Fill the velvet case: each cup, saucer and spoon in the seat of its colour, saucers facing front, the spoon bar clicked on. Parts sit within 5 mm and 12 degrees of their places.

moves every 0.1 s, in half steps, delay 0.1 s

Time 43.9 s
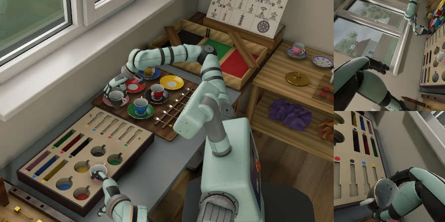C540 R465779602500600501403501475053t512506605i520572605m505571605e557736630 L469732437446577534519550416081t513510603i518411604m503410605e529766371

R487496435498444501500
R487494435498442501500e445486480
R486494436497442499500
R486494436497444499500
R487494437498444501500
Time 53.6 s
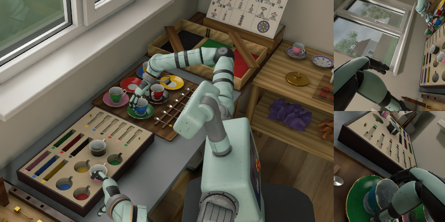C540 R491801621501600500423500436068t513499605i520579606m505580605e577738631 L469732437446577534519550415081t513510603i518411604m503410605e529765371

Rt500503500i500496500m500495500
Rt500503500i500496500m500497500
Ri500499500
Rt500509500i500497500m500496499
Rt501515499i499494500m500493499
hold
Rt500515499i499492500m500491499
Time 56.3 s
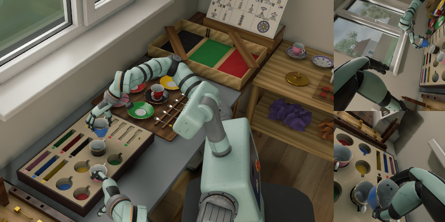C540 R454775551501600500407501462053t513507605i520572606m505572605e524744618 L469732437446577534519550415081t513510603i518411604m503410605e529765371

R446488395501514502500
R446488395499514503500
R446488395499514503500
R446492395501514502500
R449504404501512502500
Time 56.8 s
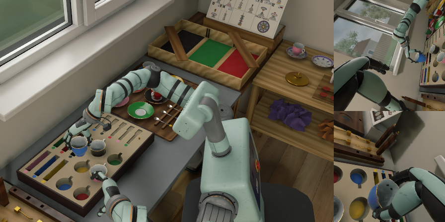C540 R438772521502600500403502476053t513507605i520572606m505572605e503740592 L469732437446577534519550415081t513510603i518411604m503410605e529765371

R456520414499508503500
R468544438499506503500
R480562461
R489558483
R498544497
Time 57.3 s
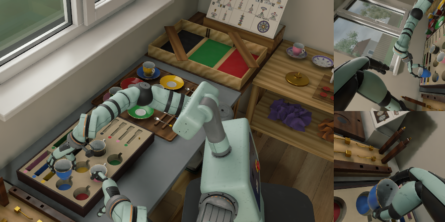C540 R429782502502600500402502482053t513507605i520572606m505572605e495744568 L469733437446577534519550416081t513510603i518411604m503410605e529765371

R503522501
hold
hold
R502498503
hold
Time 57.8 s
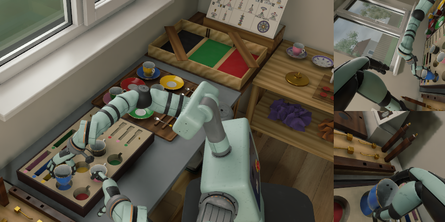C540 R428787502501600500402501482053t513507605i520572606m505572605e494748568 L469732437446577534519550416081t513510603i518411604m503410605e529765371

hold
hold
R503496505
hold
hold
hold
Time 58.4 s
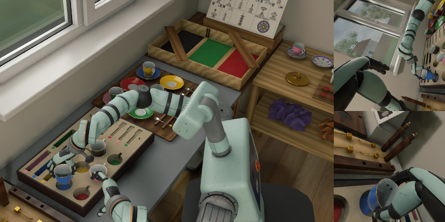C540 R428787503501600500402501482053t513507605i520572606m505572605e494748569 L469732437446577534519550416081t513510603i518411604m503410605e529765371

R504512502500502500500
R505528504e497512499
R505534504
R504532502
R504526502
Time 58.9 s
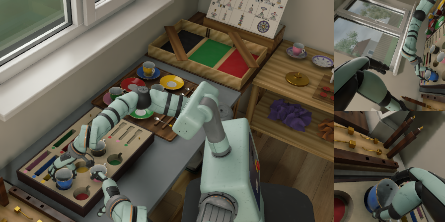C540 R429794503501600500402501483053t513507605i520572606m505572605e494750569 L469733437446577534519550416081t513510603i518411604m503410605e529765371

R504518502
R503508501
hold
hold
hold
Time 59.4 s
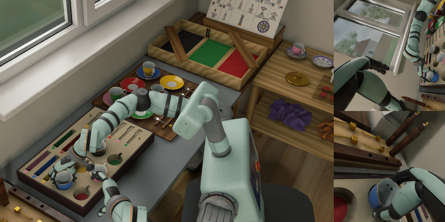C540 R428797503501600500402501483052t512507605i520572606m505572605e493752570 L469733437446577534519550416081t513510603i518411604m503410605e529765371

R504496502
hold
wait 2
R504496502
hold
hold
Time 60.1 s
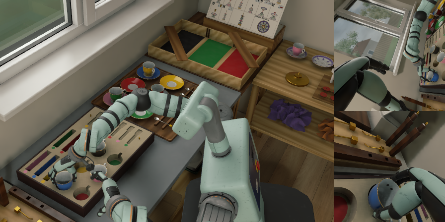C540 R428797503501600500402501483052t513507605i520572606m505572605e493752570 L469733437446577534519550416081t513510603i518411604m503410605e529765371

hold
Rt500510499i500494499m500493499
Rt500503500i500498500m500498500
Rt500499500i500501500m500501500
Rt500499500i500502500m500501500
Rt500498500i500502500m500502500
Rt500497500i500502500m500502500
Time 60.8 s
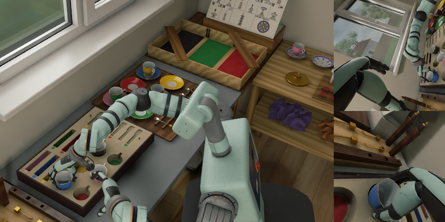C540 R428797503501600500402501483056t513506605i520574605m505574605e493752570 L469732437446577534519550416081t513510603i518411604m503410605e529765371

Rt500493500i500506500m500507500
Rt500492500i500508500m500508500
Ri500506500m500506500
hold
R503492501t500496500i500502500m500503500
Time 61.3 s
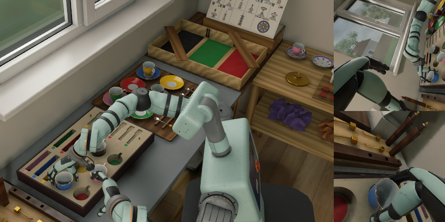C540 R428797503501600500402501483072t512498605i520582605m505582606e493752570 L469732437446577534519550416081t513510603i518411604m503410605e529765371

R503478501i500502500
R505462504
R512452516501500502500
R520454532501502502500
R536466560500506500500
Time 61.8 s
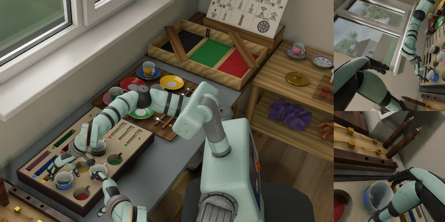C540 R429790504500600500401500483078t512494605i520584605m505585606e494748571 L469733437446577534519550416081t513510603i518411604m503410605e529765371

R550480587499512498500
R558492603499520498500
R563496607501530497500
R564498609502538499500
R564498609502542499500
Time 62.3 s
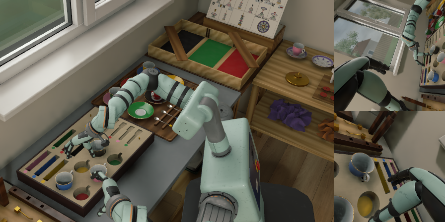C540 R442786527500600500400500498078t512494605i520584605m505585606e503742593 L469732437446577534519550416081t513510603i518411604m503410605e529766371

R562500610501544497500
R562500610501544497500
R562500610502546496500
R565500610502546496500
R564498609501544497500
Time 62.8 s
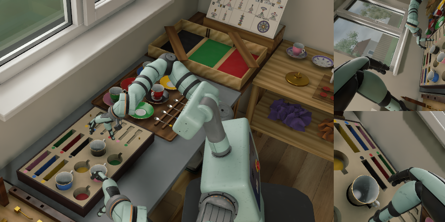C540 R458786557500600500408500538078t512494605i520584605m505585606e520737612 L469732437446577534519550416081t513510603i518411604m503410605e529766371

R564498609501546497500
R562500610502546499500
R562500610502544499500
R562498610501546497500
R564500609501546497500
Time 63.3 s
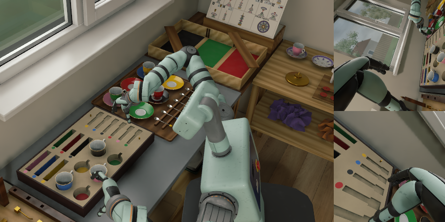C540 R474787587499600499431500572078t512494605i520584605m505585606e542736626 L469732437446577534519550416081t513510603i518411604m503410605e529766371

R564500609502546499500
R564500609503544498500
R564500609503544498500
R562500610502544499500
R562498610502540499500
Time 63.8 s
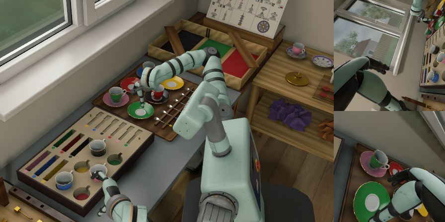C540 R491787617500600500467500594078t512494605i520584605m505585606e564740632 L469732437446577534519550416081t513510603i518411604m503410605e529766371

R564498609502534499500
R558500600502524499500e558522499
R554502589502516499500e547522496
R539506565
R526506541
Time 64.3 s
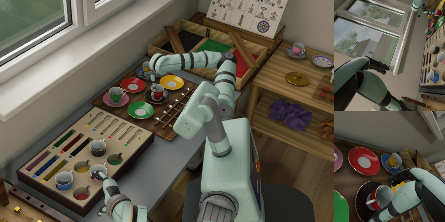C540 R506788645500600499493501600078t512494605i520584605m505585606e582745632 L469732437446577534519550416081t513510603i518411604m503410605e529766371

R512502519
hold
R503498501
hold
R502500499500502500500
R502512499
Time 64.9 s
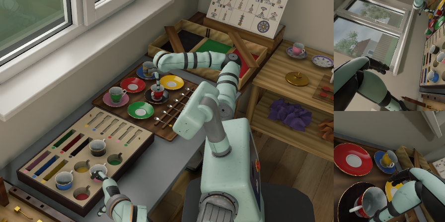C540 R509789650500600500494500600078t512494605i520584605m505585606e586746631 L469732437446577534519550415081t513510603i518411604m503410605e529766371

R503524498
R503532498
R503534498
R503530498501498502500
R503524498
